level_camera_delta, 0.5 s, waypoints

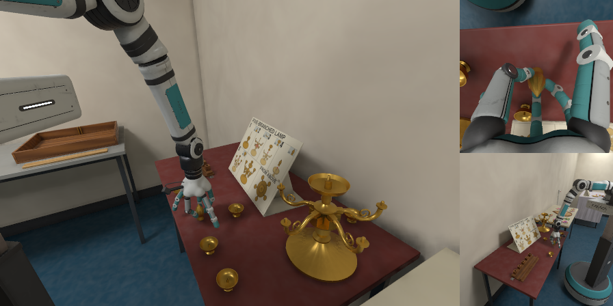R -144 504 652, 0 100 0, 53 0 85, 24, tips 0 -19 146, 94 -31 143, 12 17 146, -12 17 146, -100 -32 140. Base. Camera 544, -3 40 92, 100 7 0

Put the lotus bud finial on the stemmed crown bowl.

R541416481500469500485t500525484i496501502m486481486r513480486l500500501 B500500500
